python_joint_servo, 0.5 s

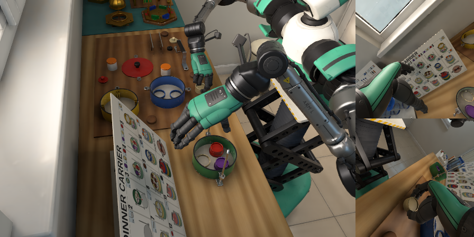R joints 75 70 -75 128 103 -59 -56, 364 -122 36, 12 3 -99, -24 97 0, 35, tips 14 19 124, 24 69 126, 7 70 125, -10 40 61, -21 40 55. L joints 95 69 -45 106 78 -98 30, 505 334 315, 0 0 -100, -100 0 0, 96, tips 15 12 123, 21 -106 124, 4 -106 125, -13 -107 122, -28 -104 102. Torso joints 199. Base. Camera 646 716 802, -15 -66 -74, -98 19 2
right.servo_j([1.315, 1.224, -1.312, 2.242, 1.805, -1.038, -0.981])
right.gripper.move(0.035)
right.move_thumb(0.014, 0.019, 0.124)
right.move_index(0.024, 0.069, 0.126)
right.move_middle(0.007, 0.070, 0.125)
right.move_ring(-0.010, 0.040, 0.061)
right.move_little(-0.021, 0.040, 0.055)
left.servo_j([1.653, 1.209, -0.787, 1.846, 1.356, -1.705, 0.524])
left.gripper.move(0.096)
left.move_thumb(0.015, 0.012, 0.123)
left.move_index(0.021, -0.106, 0.124)
left.move_middle(0.004, -0.106, 0.125)
left.move_ring(-0.013, -0.107, 0.122)
left.move_little(-0.028, -0.104, 0.102)
torso.move(0.199)
base.move(0.000, 0.000, 0.000)

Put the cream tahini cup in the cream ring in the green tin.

right.servo_j([1.390, 1.175, -1.245, 2.233, 1.861, -1.123, -0.902])
right.gripper.move(0.021)
right.move_thumb(0.016, 0.032, 0.122)
right.move_index(0.023, 0.060, 0.124)
right.move_middle(0.007, 0.065, 0.123)
right.move_ring(-0.010, 0.041, 0.057)
right.move_little(-0.021, 0.040, 0.052)
left.servo_j([1.652, 1.209, -0.787, 1.845, 1.356, -1.704, 0.523])
